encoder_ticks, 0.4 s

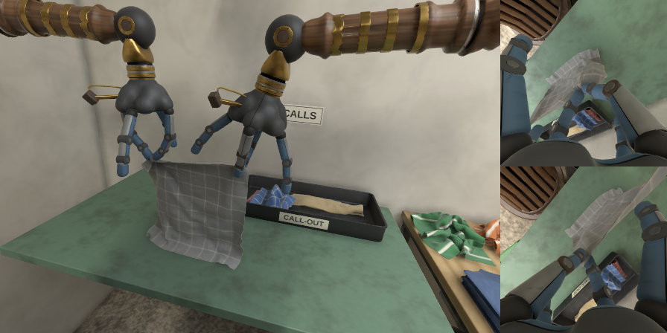R joints 46 83 -104 132 77 -68 87, 476 -45 270, -1 28 -96, 100 1 -1, 0, tips 0 -7 182, 116 0 177, 0 12 184, -116 0 177. L joints 59 82 -102 135 76 -84 -8, 476 189 271, -1 -5 -100, -9 99 -5, 0, tips 0 9 177, 116 0 177, 1 -11 176, -115 0 177. Torso joints 479. Base. Camera -42 -196 485, 90 22 -36, 26 -96 6
2571,2996,865,3551,2920,1272,3038,0,0,-7,182,116,0,177,0,12,184,-116,0,177,2716,2979,886,3583,2917,1089,1961,0,0,9,177,116,0,177,1,-11,176,-115,0,177,479,0,0,2048

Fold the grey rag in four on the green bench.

2561,2982,839,3492,2908,1296,2996,0,0,9,173,116,0,177,0,-13,171,-116,0,177,2701,2958,862,3525,2889,1108,1927,0,0,1,173,116,0,177,0,-1,171,-115,0,177,479,0,0,2048
